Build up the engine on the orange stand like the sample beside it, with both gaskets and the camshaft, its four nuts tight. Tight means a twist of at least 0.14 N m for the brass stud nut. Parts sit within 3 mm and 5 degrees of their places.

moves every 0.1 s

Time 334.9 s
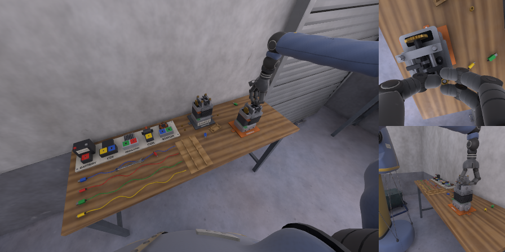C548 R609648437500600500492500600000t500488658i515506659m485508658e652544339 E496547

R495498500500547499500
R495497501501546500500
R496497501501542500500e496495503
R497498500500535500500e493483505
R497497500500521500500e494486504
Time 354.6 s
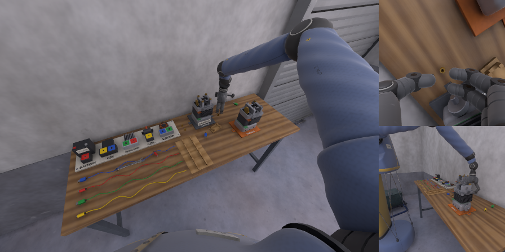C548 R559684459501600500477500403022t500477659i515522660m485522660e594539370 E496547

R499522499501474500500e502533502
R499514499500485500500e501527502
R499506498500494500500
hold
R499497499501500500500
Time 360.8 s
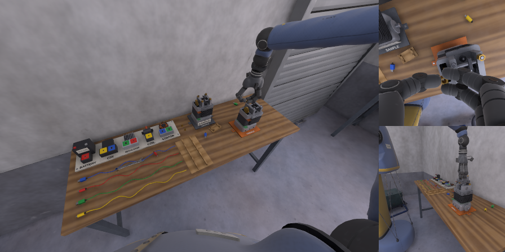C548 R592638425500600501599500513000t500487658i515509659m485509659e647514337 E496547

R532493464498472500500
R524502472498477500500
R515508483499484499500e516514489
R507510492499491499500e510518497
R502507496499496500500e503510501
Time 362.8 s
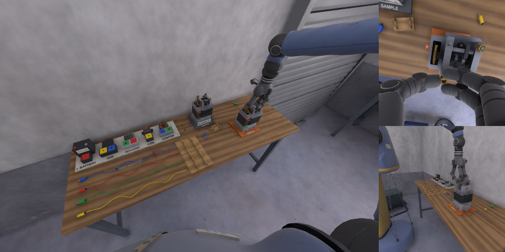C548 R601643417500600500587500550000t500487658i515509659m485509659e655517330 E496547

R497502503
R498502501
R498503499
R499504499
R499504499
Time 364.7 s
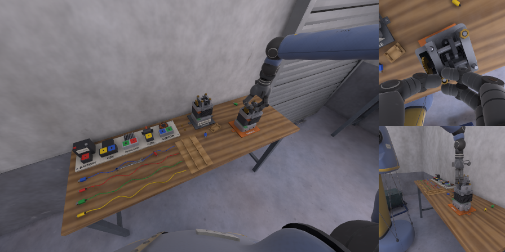C548 R601647419501600500600500495000t500488658i515508659m485509660e656523332 E496547

R499499501500548500500i500497499
R500498501501548500500t500504498m500497499e501511502
R500498500501548500500
R500498500500548500500m500496498
R501499500500547500500e500509502
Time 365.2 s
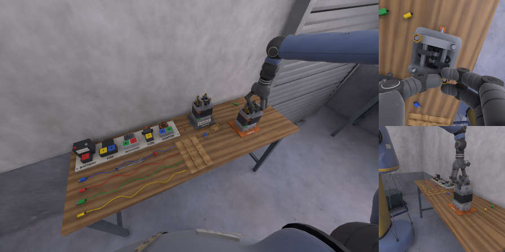C548 R601647420500600500549500413000t500488658i515508659m485509660e657529332 E496547

R500499499500548499500
R500498499500548499500
R501499499500548500500
R500498498501548500500e502509500
R500498498501548500500
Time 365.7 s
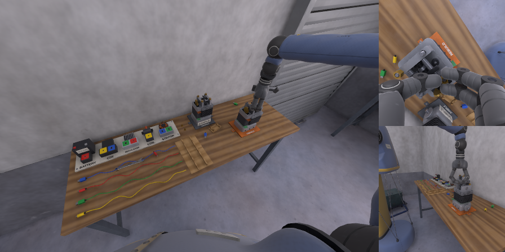C548 R602646420500600500460501408000t500488658i515508659m485508659e659533331 E496547

R500498498500548500500
R500499497500547500500e501510501
R500499497500548499500
R499498497500548499500
R499499497500547500500e501508500
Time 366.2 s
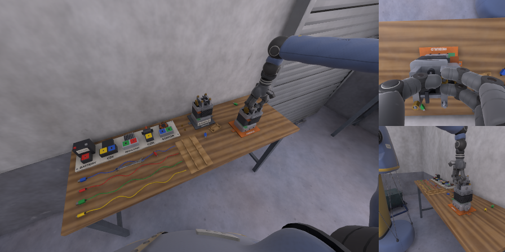C548 R603647419500600500403500476000t500488658i515507659m485507659e660538331 E496547

R498499497501548500500
R498498497501547499500
R498498497500546500500e500507501
R497499497500546500500
R497499498500546500500
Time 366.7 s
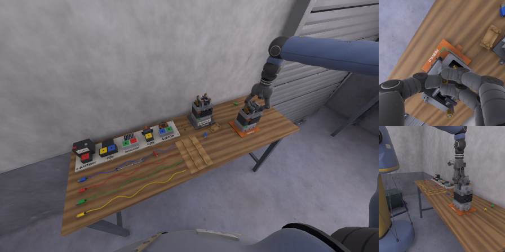C548 R602647418500600500415500553000t500488658i515507659m485507659e661541330 E496547

R497498498500546500500e501507500
R497499498501546499500
R496499498501546499500
R496498499500545500500e498499502
R497499499500545500500e496491503
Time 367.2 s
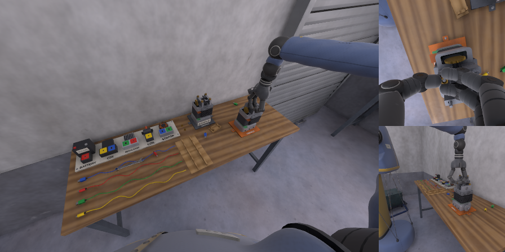C548 R602647418500600500496500600000t500488658i515507659m485507659e661542330 E496547

R497498499500544500500
R497498500501541500500e498496502
R497499500501537500500e495482503
R497498500500525500500e494483504
R498498500
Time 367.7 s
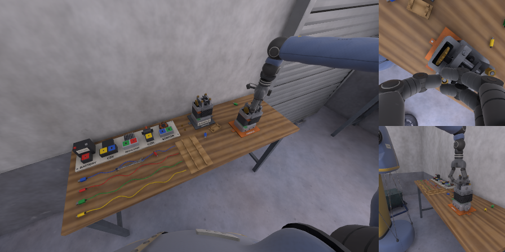C548 R601647418500600500556500583000t500488658i515507659m485507659e660536331 E496547

hold
hold
Rt500504498i500497499e497495502
R499497500500500500500t500502499i500499499m500500499
R499496500t500497500i500505500m500505501e496494503
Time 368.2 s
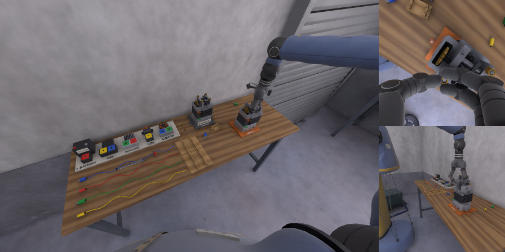C548 R601647418500600500556500583000t500488658i515508659m485508659e660534331 E496547

R499496501500497500500t500492501i500510501m500510501e496490502
R500495501500485500500t500492501i500511501m500511501
R500495499500472500500t500493501i500509501m500510501
R500496498500461500500t500497500i500504500m500504501e498494501
R500496499500454500500m500501500e497491501
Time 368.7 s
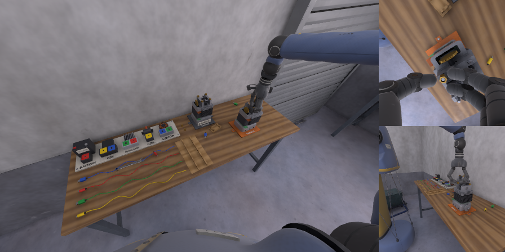C548 R601645418500600500512500599018t500479659i515519660m485520660e659529331 E496547

R500497499500452500500e496492502
R500498499500452500500
R500498499500453500500
R500498499500455500500t500501500e496492502
R500498499500457500500e496496503
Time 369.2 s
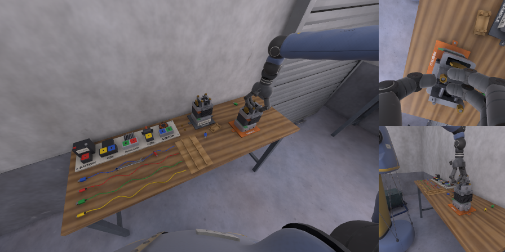C548 R602645418500600500430500572018t500479659i515519660m485519660e657524331 E496547

R499497500500456500500
R500499500500454500500
R499498500500453500500
R499498499500452500500e494493504
R499498500500452500500
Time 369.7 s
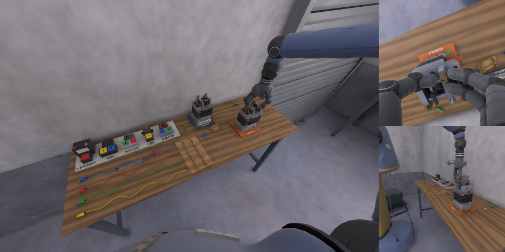C548 R602645419500600500401500490017t500480659i515519660m485519660e656521331 E496547

R498498500500452500500e493490504
R499499499500453500500
R499498500500452500500
R499498500500452500500e492491504
R498498500500452500500
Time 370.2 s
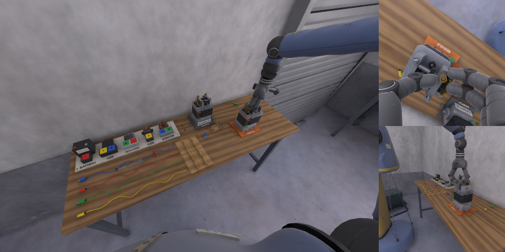C548 R602645419500600500448500415017t500480659i515519660m485519660e652515333 E496547

R498497499500452500500e491489504
R498498498500452500500
R498498498500451500500
R498499499500452500500e491490504
R498499499500451500500
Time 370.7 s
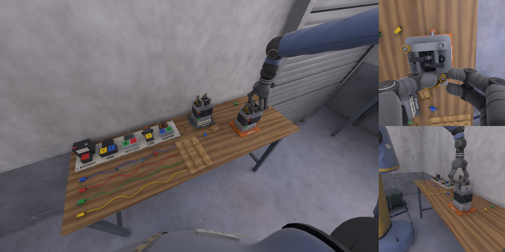C548 R601645419501600500537500407017t500480659i515519660m485519660e648508334 E496547

R498497498500451500500e490488503
R498499497500451500500
R498499498500452500500
R499499498500456500500e501505502
R499500499500462500500e511519500
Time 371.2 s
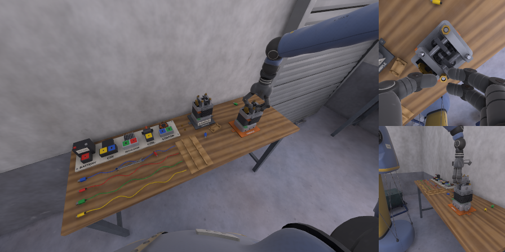C548 R601645419501600501593499463017t500480659i515519660m485519660e645503334 E496547

R500500498500472500500e512522500
R499499498500486500500
R498498499
hold
hold
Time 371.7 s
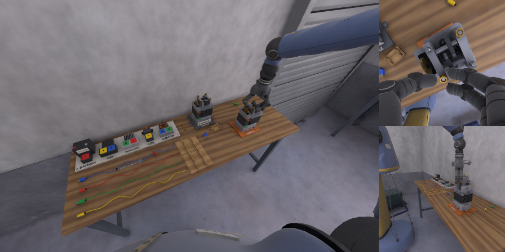C548 R601646419501600501599499488017t500480659i515519660m485519660e648508333 E496547

R499501499499501501500t500505500i500495500m500495500e502510503
R498503500e504515503
R499502500i500495500m500495500
Rt500504500i500495500m500495500
R498498498i500495500m500495500
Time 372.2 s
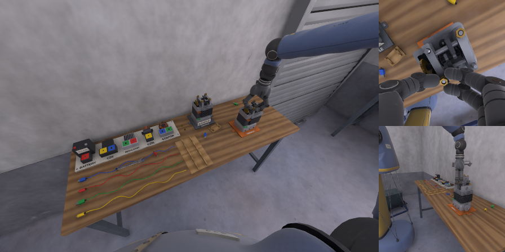C548 R601647419500600500599500488005t500485659i515513660m485513660e649511334 E496547

R498498498500502500500t500504500i500495500m500495500
R499498499500514500500t500498500i500495500m500500499
R499499500500527500500t500500499i500500499m500499499
R500499500500539499500t500502497i500499498m500498498
R500498500500547499500t500506497i500498498m500495498e504513501
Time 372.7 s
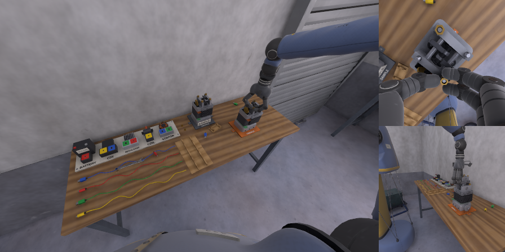C548 R601647419500600500583500444002t500486658i515509659m485512660e651514334 E496547

R500498500500548500500
R500498500500548499500
R500498499500548499500i500498499e504513501
R500498499501547500500i500498499m500497499
R500498498501548500500
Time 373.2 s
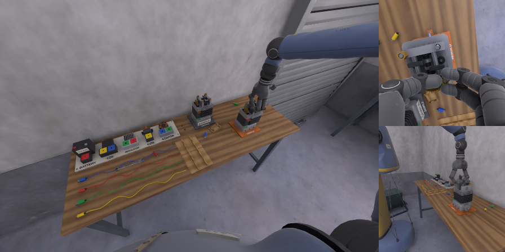C548 R602647420500600500505500400000t500488658i515508659m485509659e654521332 E496547

R500498498500548499500t500504498m500497499e503512501
R500498498500548499500
R499498498500547500500i500498499
R499498497500547500500m500497499e502511501
R499498497500548499500
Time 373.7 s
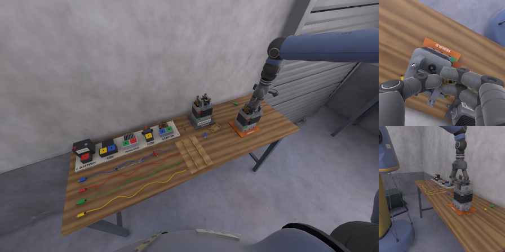C548 R602647419500600500424500435000t500489658i515507659m485508659e657527332 E496547

R498498498500548499500
R498498498500548500500e502509500
R498498498500547500500
R497498498500547500500
R497498498500548499500e502509500
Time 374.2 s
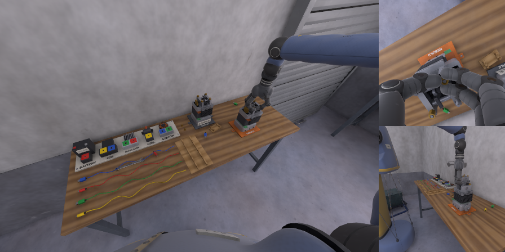C548 R603647419500600500401500512000t500489658i515507659m485508659e659531331 E496547

R497498498500547499500
R497498499500547500500
R497498499500548500500e501509501
R497498499500548499500
R496498500500547499500
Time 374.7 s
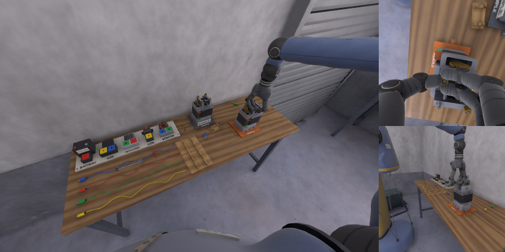C548 R602647418500600500449500586000t500488658i515507659m485508659e660536331 E496547

R496498500500547500500e500507501
R497498500500548500500e500506501
R497498500500547500500
R497498500500543500500e497497503
R498498500500536500500e494481503
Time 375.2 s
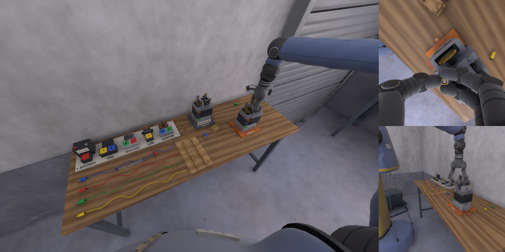C548 R601648418500600500533500594000t500488658i515506658m485508659e660538331 E496547

R498497500500522500500e494483503
R499497500500508500500
hold
Rt500504498i500499500
hold
Rt500502498i500501500m500500499
R499497500t500497500i500507501m500506500
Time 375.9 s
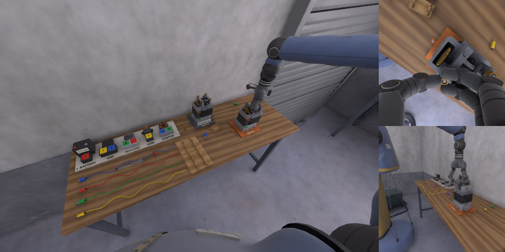C548 R601647418500600500552501586000t500488658i515507659m485508659e659533331 E496547

R499496500t500492501i500511501m500510501
R500495501501499500500t500492501i500512501m500510501
R500495500500488500500t500493501i500509501m500509501
R500496499500474500500t500497500i500504500m500504500
R499496499500463500500i500501500m500501500e497494502
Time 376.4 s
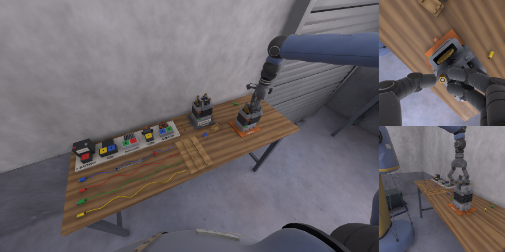C548 R601646418500600500527500596018t500479659i515519660m485520660e659532331 E496547

R500497498500456500500e496491502
R500497498500453500500
R500497499500452500500e497492501
R500498500500452500500
R500498500500452500500
